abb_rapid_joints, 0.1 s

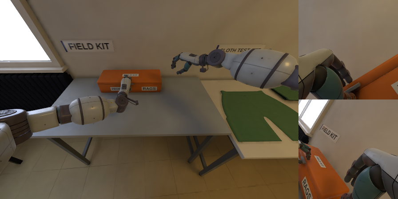R joints 108 55 -93 92 113 -18 -28, 867 -186 1071, 36 36 -86, 61 61 51, 30, tips 21 33 154, 30 83 155, 6 83 155. L joints 85 42 -92 95 -39 -61 114, 895 160 929, 84 1 -54, -54 -1 -84, 25, tips 21 -36 153, 30 -82 155, 6 -82 155. Torso joints 481. Base. Head 0 45. Camera 196 0 1447, 71 0 -71, 0 -100 0
T_ROB_R: MoveAbsJ [107.6,55.2,-92.6,91.8,112.7,-17.8,-28.1], vmax, fine, tool0;
T_ROB_R: g_MoveTo 29.7;
T_ROB_R: Set_thumb [21.1,33.0,153.6];
T_ROB_R: Set_index [29.6,82.8,154.8];
T_ROB_R: Set_middle [5.9,83.2,154.5];
T_ROB_L: MoveAbsJ [84.6,42.3,-92.0,94.8,-39.4,-60.9,114.0], vmax, fine, tool0;
T_ROB_L: g_MoveTo 25.3;
T_ROB_L: Set_thumb [21.3,-36.3,152.9];
T_ROB_L: Set_index [29.9,-81.8,154.8];
T_ROB_L: Set_middle [5.7,-82.2,154.9];
Set_torso [481.0];
Set_base [0.0,0.0,0.0];
Set_head [0.1,45.1];

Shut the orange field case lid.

T_ROB_R: MoveAbsJ [107.6,55.2,-92.5,91.6,112.8,-17.9,-28.2], vmax, fine, tool0;
T_ROB_R: Set_thumb [21.2,32.7,153.6];
T_ROB_R: Set_index [29.6,82.9,154.7];
T_ROB_R: Set_middle [5.9,83.3,154.5];
T_ROB_L: MoveAbsJ [84.5,42.2,-92.0,94.5,-39.3,-60.7,114.0], vmax, fine, tool0;
T_ROB_L: g_MoveTo 24.3;
T_ROB_L: Set_thumb [21.3,-35.9,152.9];
T_ROB_L: Set_index [29.9,-80.0,154.1];
T_ROB_L: Set_middle [5.7,-79.9,153.9];
Set_base [0.0,0.2,0.0];
